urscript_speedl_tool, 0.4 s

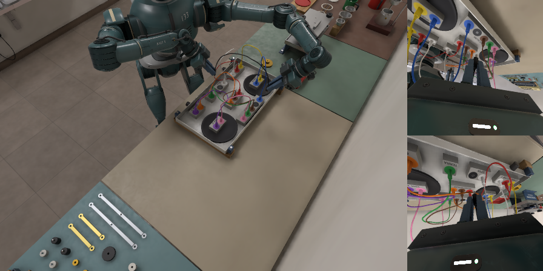R 38 763 793, 62 79 -4, 6 1 100, 9. L 269 739 678, -63 77 6, -8 1 -100, 9. Base. Camera 924, 0 86 52, 100 0 0

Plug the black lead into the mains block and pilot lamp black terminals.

speedl(in_tool([0.014, 0.002, 0.104, 0.09, -0.06, 0.12]), a=5) # right
rq_move(255) # right
speedl(in_tool([0.049, 0.000, 0.146, 0.07, -0.04, 0.10]), a=5) # left
rq_move(255) # left
set_base([0.000, 0.000, 0.000])
